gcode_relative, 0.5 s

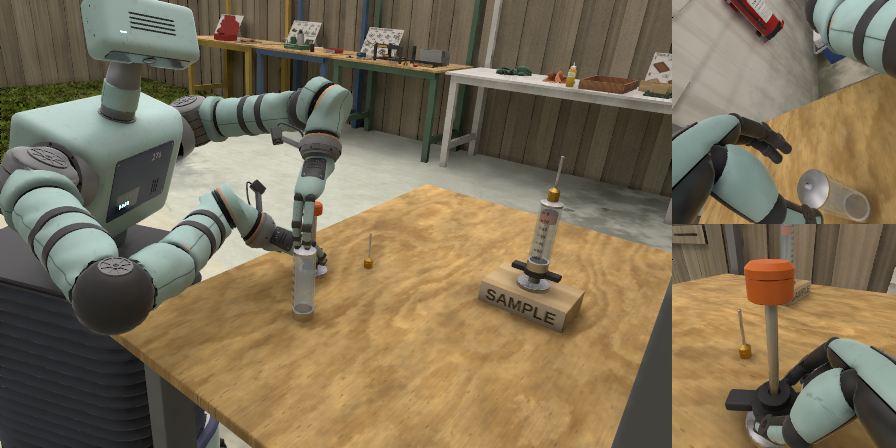R 510 -2 31, 18 67 -72, 97 -26 0, 18, tips 14 18 104, 12 61 105, 5 37 55. L 545 -152 154, 0 0 -100, -21 98 0, 56, tips 13 -5 105, 20 -74 106, 5 -73 106. Base. Camera 769 -837 480, -23 89 -39, 96 27 5

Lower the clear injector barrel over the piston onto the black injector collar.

T1 G91 G1 X0.0 Y0.0 Z0.0 A0.0 B0.0 C0.0 S3.4
T1 M100 (thumb) -1.1 1.1 -0.4
T1 M100 (middle) 0.0 1.0 -1.5
T2 G91 G1 X0.0 Y1.4 Z-6.9 A0.0 B0.0 C0.0 S47.5
T2 M100 (thumb) -0.2 -4.1 0.1
T2 M100 (index) 0.0 3.6 0.1
T2 M100 (middle) 0.0 5.2 0.0
